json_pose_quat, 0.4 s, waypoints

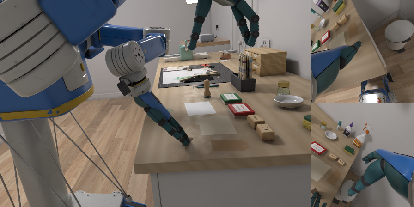R 576 -204 264, 0 0 -100, 100 0 0, 96, tips 15 -12 123, 21 106 124, 4 106 125. L 395 -197 26, -33 -12 -94, -88 -33 35, 29, tips 55 -104 74, 26 -141 100, 5 -154 101. Camera 510 -708 307, -16 93 -32, 99 13 -10
{"right": {"position": [0.576, -0.204, 0.264], "rotation": [0.000, -0.707, -0.707, 0.001], "gripper": 0.096, "thumb": [0.015, -0.012, 0.123], "index": [0.021, 0.106, 0.124], "middle": [0.004, 0.106, 0.125]}, "left": {"position": [0.395, -0.197, 0.026], "rotation": [0.146, 0.809, -0.560, -0.105], "gripper": 0.029, "thumb": [0.055, -0.104, 0.074], "index": [0.026, -0.141, 0.100], "middle": [0.005, -0.154, 0.101]}}

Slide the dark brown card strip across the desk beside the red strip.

{"right": {"position": [0.577, -0.204, 0.264]}, "left": {"position": [0.353, -0.213, 0.023], "rotation": [0.161, 0.813, -0.549, -0.109], "gripper": 0.025, "index": [0.027, -0.143, 0.097], "middle": [0.006, -0.148, 0.108]}}
